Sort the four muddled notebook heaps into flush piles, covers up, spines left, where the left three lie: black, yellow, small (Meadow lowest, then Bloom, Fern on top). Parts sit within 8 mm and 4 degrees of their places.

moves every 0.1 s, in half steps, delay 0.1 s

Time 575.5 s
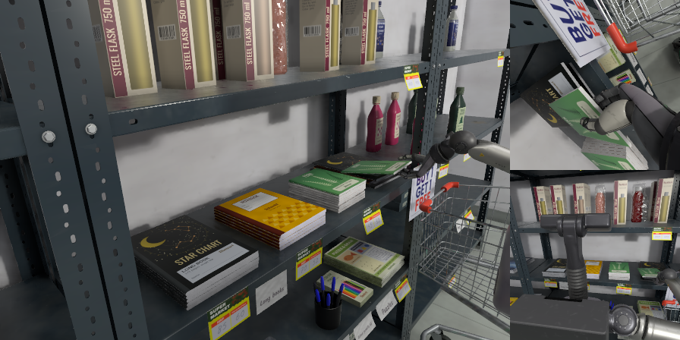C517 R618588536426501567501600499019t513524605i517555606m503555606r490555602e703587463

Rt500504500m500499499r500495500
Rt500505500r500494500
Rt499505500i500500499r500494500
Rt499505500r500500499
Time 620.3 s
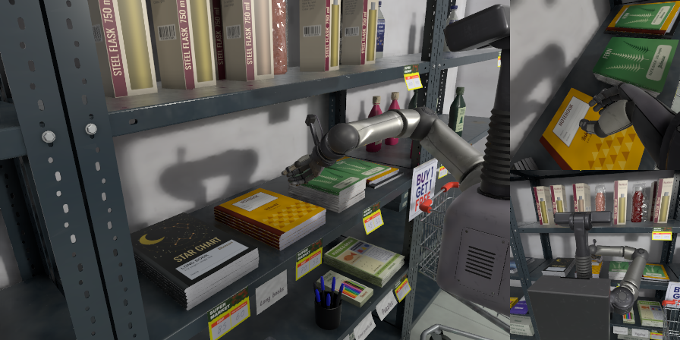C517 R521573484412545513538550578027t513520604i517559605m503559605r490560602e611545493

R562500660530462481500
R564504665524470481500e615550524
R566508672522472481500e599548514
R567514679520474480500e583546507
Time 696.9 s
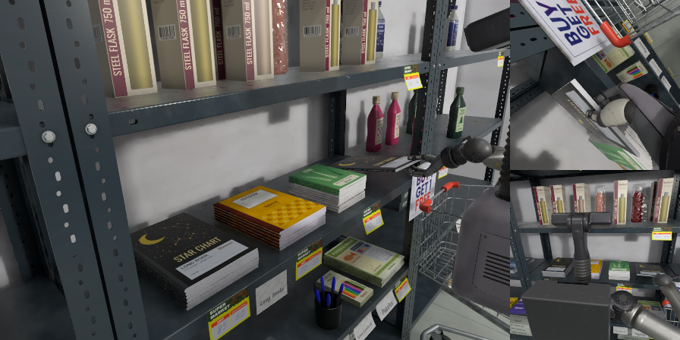C517 R621579527436482574489598513005t513539603i516556605m504557604r490556601e706586447

R499418497510500508500e492492521
R499436497
R499460497505500504500
R498480499
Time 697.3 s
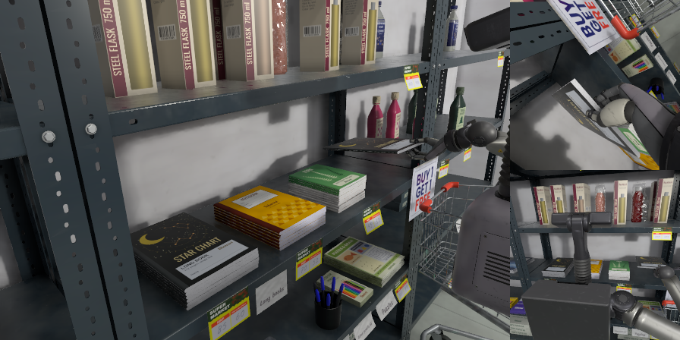C517 R622566527436477574485597517005t513539603i516556605m504557604r490556601e705585451

hold
hold
R498496499503500503500
hold
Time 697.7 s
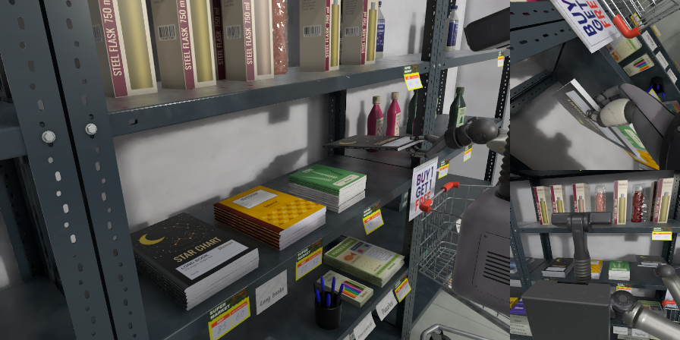C517 R622565527436477574485597518005t513539603i516556605m504557604r490556601e705585452

hold
B500501500
B497507500
B492519500
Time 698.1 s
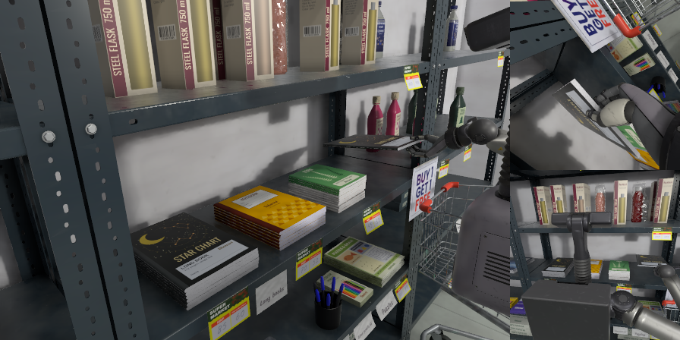C517 R622565527437476573484597518005t513539603i516556605m504557604r490556601e705585452

R496496494 B486533500
B482545501
B479553501
B477557500
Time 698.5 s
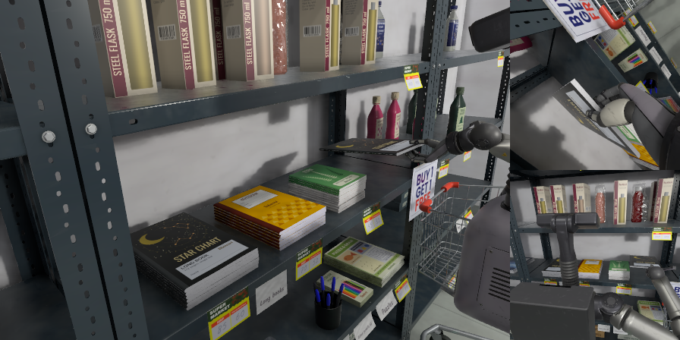C517 R615565512436476573484597518005t513539603i516556605m504557604r490556601e699585440

B477556500
B479552500
Rt505528482i501481493m500490497 B482544501
B487533501
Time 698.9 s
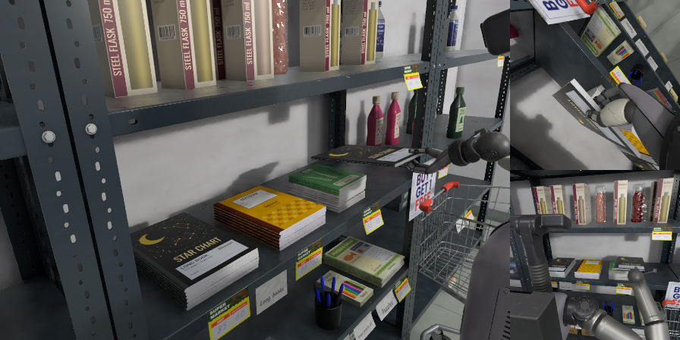C517 R605564489436476573484597518004t513539603i516556605m504557604r490556601e690585416

R499500502 B492519500
hold
hold
hold
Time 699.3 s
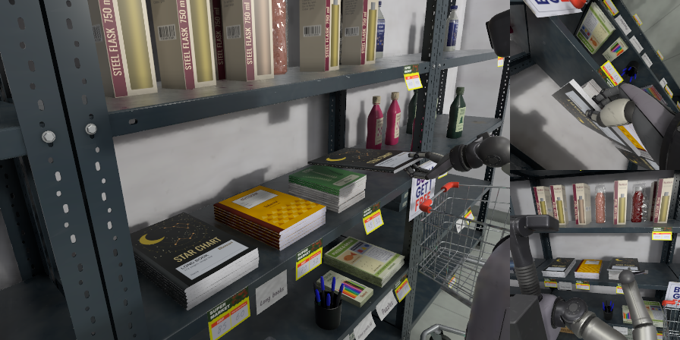C517 R602564481436476573484597518005t513539603i518555605m503557605r490556601e685585407

hold
hold
hold
hold
